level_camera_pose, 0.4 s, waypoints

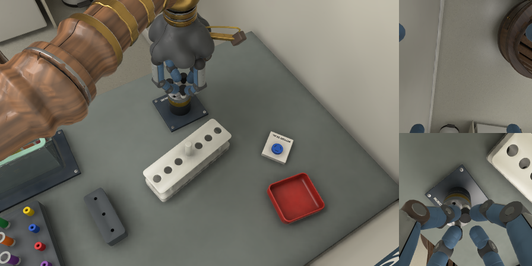R -26 555 457, 0 100 0, -79 0 -62, 25, tips 0 -22 179, 21 0 179, 0 22 179, -22 0 179. L -165 578 963, 0 100 0, -6 0 -100, 195, tips 0 110 179, 110 0 179, 0 -110 179, -110 0 179. Base. Camera 688, 2 86 50, 100 -2 0
R494639364500600500421500438025t500500500i500500500m500500500r500500500 L459644491500600500494500400195t500500500i500500500m500500500r500500500 B500500500

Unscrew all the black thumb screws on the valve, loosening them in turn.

R492638364500600500401500511024m500500501r501500500 L459645491500600500494500400195
